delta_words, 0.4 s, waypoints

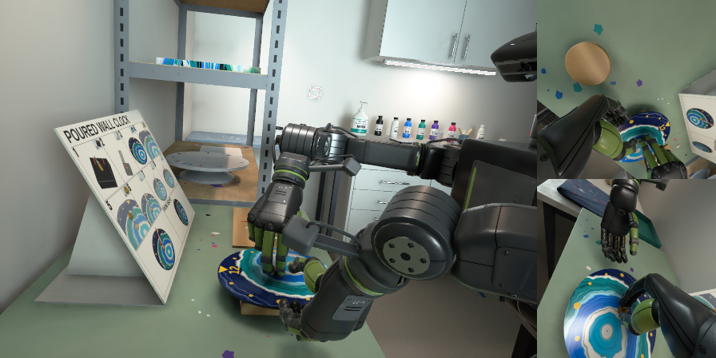R 44 284 560, 1 100 0, -37 1 -93, 11, tips 12 34 123, 24 58 125, 6 61 125, -10 43 56, -22 42 51. L 56 255 442, -33 25 91, 8 -95 29, 35, tips 15 -23 124, 21 -72 125, 4 -74 126, -12 -76 122, -27 -80 110. Base. Camera 1181, 2 24 97, 100 -9 0

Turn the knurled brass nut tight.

R left 1 away 1 cw 9 close 11t508522492i497489496m499488494r500500500l501499501 L right 0 tipaway 0 close 1t500500500i500500500m500500500r500500500l500500500
